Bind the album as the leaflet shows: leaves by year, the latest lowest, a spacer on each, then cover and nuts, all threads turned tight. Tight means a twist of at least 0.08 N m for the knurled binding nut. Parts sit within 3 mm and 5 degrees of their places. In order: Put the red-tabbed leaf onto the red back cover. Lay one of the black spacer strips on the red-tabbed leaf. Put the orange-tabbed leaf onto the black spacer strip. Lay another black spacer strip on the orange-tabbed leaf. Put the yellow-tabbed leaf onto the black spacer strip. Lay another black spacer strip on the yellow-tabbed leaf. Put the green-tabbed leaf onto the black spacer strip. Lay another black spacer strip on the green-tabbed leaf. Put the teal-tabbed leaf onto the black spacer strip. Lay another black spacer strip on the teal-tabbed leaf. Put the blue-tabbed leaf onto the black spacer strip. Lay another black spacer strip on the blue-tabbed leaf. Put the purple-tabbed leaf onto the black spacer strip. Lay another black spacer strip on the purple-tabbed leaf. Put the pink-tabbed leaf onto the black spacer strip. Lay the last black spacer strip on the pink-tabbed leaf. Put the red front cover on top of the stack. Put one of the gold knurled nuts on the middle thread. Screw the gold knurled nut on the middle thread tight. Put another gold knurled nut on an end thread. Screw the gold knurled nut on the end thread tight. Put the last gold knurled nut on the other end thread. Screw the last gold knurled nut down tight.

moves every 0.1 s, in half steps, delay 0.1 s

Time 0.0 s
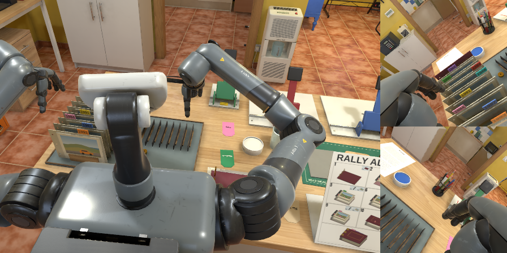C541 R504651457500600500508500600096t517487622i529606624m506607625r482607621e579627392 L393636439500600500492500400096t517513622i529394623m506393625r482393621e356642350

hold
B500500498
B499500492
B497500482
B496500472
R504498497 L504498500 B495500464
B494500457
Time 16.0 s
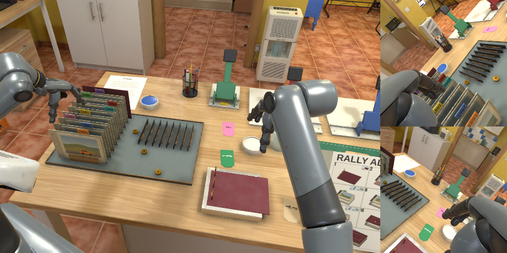C541 R551628396482598501496498600096t517487622i529606623m506607625r487541567e560622291 L404647437500600500451500413096t517513622i529394623m506393625r487460567e332652372

R503556515497504510500t500510501i499489501m500488500 L484532544511496488500t500490501i499511501m500512500
R505574521498508517500t500512500i499488500m500488500 L481544560514496482500t500488501i499512500m500512500
R503588520498510521500t500512500i499488500m500488500 L484550570514492482500t500488500i499511500m500512500
R502594514499510524500t500513500i499489500m500488500 L492550577514488487500t500489500i499511500m500512500
R503598508501510525500t500514500i499488500m500488500 L511542580510482494500t500489500i499511500m500512500
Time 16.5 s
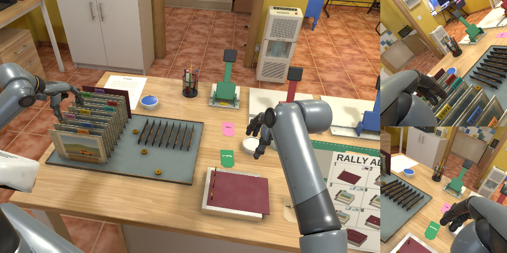C541 R552644400470595501502500600070t517503623i527589625m506591625r487541567e561629291 L400655450512599510455514412071t517497624i527411625m506410625r487460567e333662368

R507596499501510525500t500513500i499489500m500488500e503534472 L529530580504476500500t500488500i499511500m500512500
R511594488502510523500t500502500i500499500m500499500e502532465 L538514584497474505500t500490500i499512500m500512500
R513592480502510521500t500512498i500494499m500494498r500500498e500536460 L538498587493474510500t500491500i499512500m500512500
R507590477502510519500t500501500i500496500m500496500r500499500e500534462 L531486588491474513500t500491500i499513500m500512500e569456585
R502582479502508514500t500503500r500500501e498528465 L524484580491478513500t500490500i499506500m500505500
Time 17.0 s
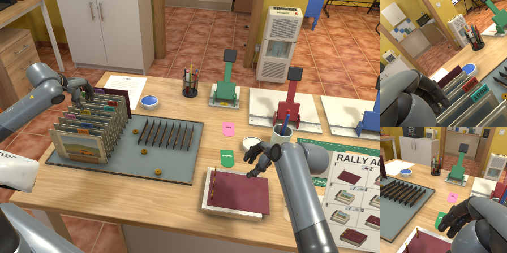C541 R553670399450586505511500599043t517518623i526577625m506578624r487541566e561640284 L406662473509599512475514404036t517481624i526429625m506429625r487460567e342655382

R494562486502504510500t500504500i500497500m500498500r500500501 L516496556493486510500t500490500i499505500m500506500
R489536495t501518496i499492498m500493498r500500498 L509510527497494505500t500493498i500506498m500505498r500500499
R490516497t500499500i500501500m500499500r500499500 L502510510t500499500i500502500m500502500r500500501
Rr500500501 L499502502t500499500i500501500m500501500r500500501
Ri500504501m500503501 Lt501488497i500505499m500505499r500500499
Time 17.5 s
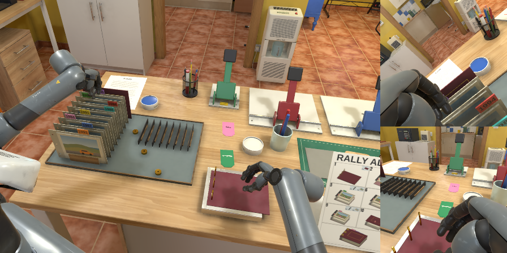C541 R552684396443582508515500599022t517531622i526569624m506570623r487540566e561645279 L409663486501600506485506401014t517469623i525440624m506439624r487460566e354652393

Lt500499500i500499500m500501500r500500499
Lt500501500i500498500m500499500
Lt499505502m500497501r500500501
hold
hold
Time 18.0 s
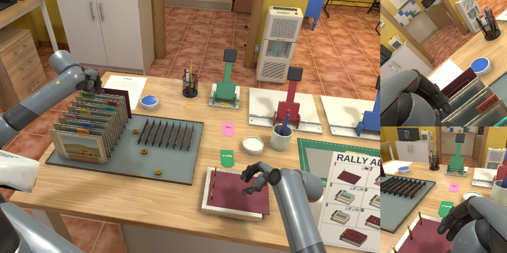C541 R552684395444582508514500599035t517521623i526573625m506573624r487540567e561645279 L409663486501600506485507401013t517468624i525438624m506439624r487460567e354652393

hold
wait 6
L498510499500498500500
L496522500
L494534499
L491542500
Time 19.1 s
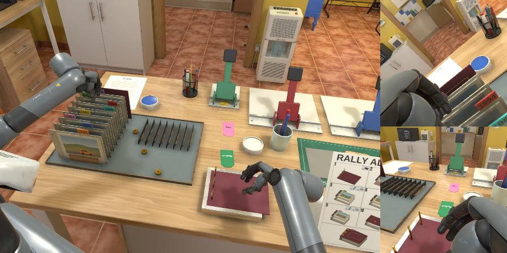C541 R552684395444582508514500599035t517521623i526573625m506573624r487540567e561645279 L408666486501600507486507401013t517468624i525438624m506439625r487460567e353653392

L493544501500498500500
L494544499
L496538500
L497526501
L500514500
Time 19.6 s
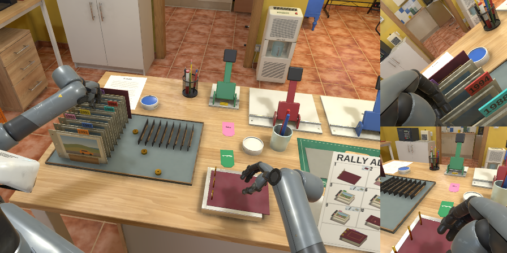C541 R552684395444582508514500599035t517521623i526573625m506573624r487540567e561645279 L406677486501600506487507401013t517468624i525438624m506439625r487460567e351657390

hold
hold
Lt500495499i500502500m500503500
Lt500493499i500504500m500505500
Lt500494500m500505500
Lt500496500i500504500m500505500
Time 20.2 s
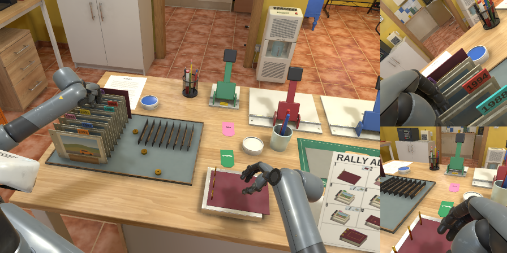C541 R552684395444582508514500599035t517521623i526573625m506573624r487540567e561645279 L407678486501600506487506401007t517464623i525440624m506441625r487460567e351658389

Lt500497500i500504500m500500499
Lt500501500i500503500m500499499
Lt502489496i500505498m500507497r500500499
Lt503477490i499511495m500514494r500500497
Lt505468484i499515493m500517492
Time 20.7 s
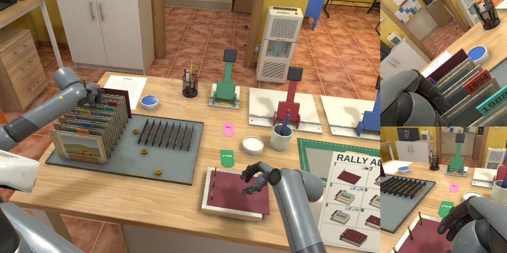C541 R552684395444582508514500599035t517521623i526573625m506573624r487540567e561645279 L407678486501600506487507401002t517461623i524443625m506443624r487460567e351658389

Lr500500497
R499498502t500503500i500497500m500498500 Lt505470485r500500497
R494494508502502505500t500508500i499491500m500492500 L500494500r500500497
R487488516503504511500t500503500i500497500m500497500 L501484498r500500497
R482478527507506517500t500509499i500496499m500496499r500500498 L504466497
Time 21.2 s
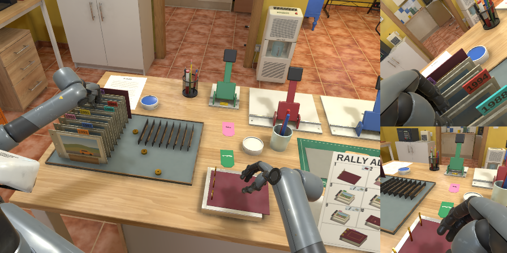C541 R551683396442581509515500599029t517524623i526569625m506570624r487540567e561645279 L407678486501600506487506401000t516459623i524444624m506444624r487460562e352658389

R475470536511506526500t500500501i500497500m500498500r500500499 L508448497r500499497
R475468536513506531500t500502500i500496500m500496500 L514426498
R479470532512506533500t500502501i500496501m500496501r500500501 L521412498501500498500
R487470525512506533500t500503500i500499500m500498500 L541412490502502492500r500499498e522470523
R492470516513504531500t501514496i499493498m500495498r500500499 L564422481503506486500e524480519
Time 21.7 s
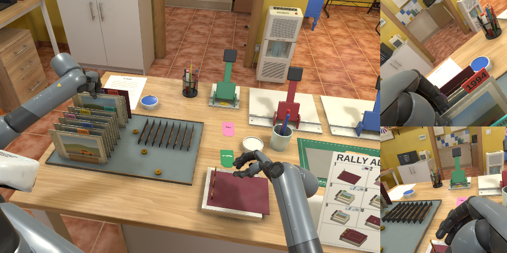C541 R544675406426564519521495598019t517529624i525563625m506564624r487540566e560651284 L410662486502600507486507401000t516459623i524444624m506444624r487459558e355653393

R500472504513502531500t500502500i500499500m500498500r500500501 L583444470504510479500e522496514
R507474499514502534500t500506498i500496499m500497499r500500499 L594466465507512474500e520518506
R514478491514500534500t501511496i499494498m500494498r500500497 L598482463507514470500
R521478486515498532500t500496501i500502500m500501501r500500501 L597492460508514468500
R529478483515498532500r500500501 L597496455508514468500
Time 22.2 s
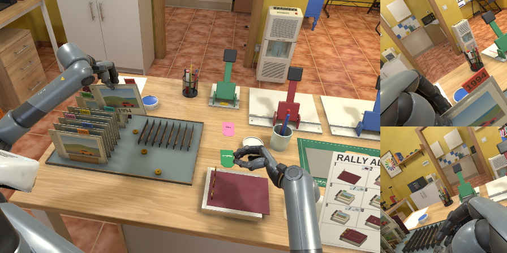C541 R544667407410536527525490596002t517539621i524557623m506559623r487540565e557659285 L433649478522597510480515403000t516459623i524444624m506444624r486458556e361653397

R535478480513496531500r500500502 L594498449507512470500
R543478477513494531500 L591500441504510471500
R551478475515492532500e482534522 L586504434502508470500
R561478473514492534500e477536536 L582506428501506471500
R567478469511490531500e480522544 L579508426500506473500
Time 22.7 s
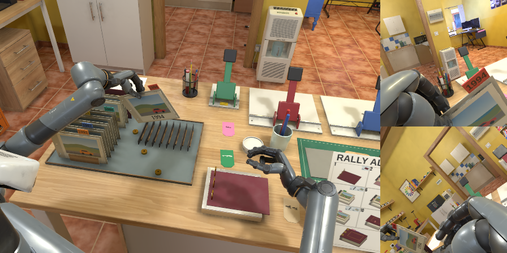C541 R555660401403504525525485596013t517532623i525562624m506562625r487540567e554668287 L459649464550586511476526407000t516459623i524444624m506444624r486458556e367665395

R567478469511488531500e484508548 L575508419500504473500
R559480472510488528500e491496549 L570510417499502475500
R534482482508492520500e492498532 L568506416498502479500
R510486489505496512500 L569500414497502480500
R500492496504498506500 L568496411496500482500
